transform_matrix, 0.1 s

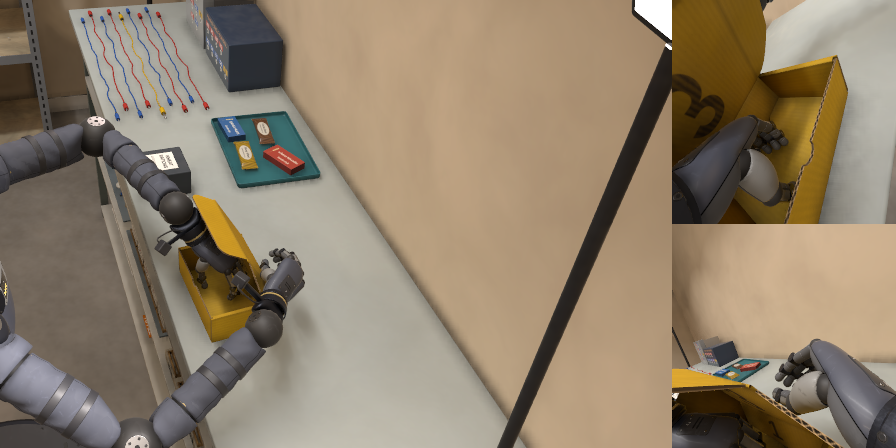R 653 -81 154, -1 91 -40, 89 19 41, 8, tips 15 36 125, 21 58 125, 4 58 125, -12 59 122, -28 60 109. L 559 -4 17, 0 0 -100, -76 65 0, 54, tips 11 -12 124, 21 -80 125, 4 -82 125, -12 -83 122, -28 -85 109. Base. Camera 215 -1194 1260, 36 68 -64, 92 -39 10
right matrix: -0.454 0.891 -0.013 0.653 0.356 0.194 0.914 -0.081 0.817 0.410 -0.405 0.154; gripper: 0.008; thumb: 0.015 0.036 0.125; index: 0.021 0.058 0.125; middle: 0.004 0.058 0.125; ring: -0.012 0.059 0.122; little: -0.028 0.060 0.109
left matrix: -0.648 -0.762 0.004 0.559 -0.762 0.648 -0.001 -0.004 -0.002 -0.004 -1.000 0.017; gripper: 0.054; thumb: 0.011 -0.012 0.124; index: 0.021 -0.080 0.125; middle: 0.004 -0.082 0.125; ring: -0.012 -0.083 0.122; little: -0.028 -0.085 0.109
base: 0.000 0.000 0.000

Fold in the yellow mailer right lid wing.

right matrix: -0.452 0.892 -0.011 0.655 0.356 0.192 0.915 -0.080 0.818 0.409 -0.404 0.152; gripper: 0.012; thumb: 0.015 0.032 0.125
left matrix: -0.643 -0.765 0.002 0.559 -0.765 0.643 -0.001 -0.002 0.000 -0.002 -1.000 0.002; thumb: 0.015 -0.012 0.125; index: 0.021 -0.081 0.126
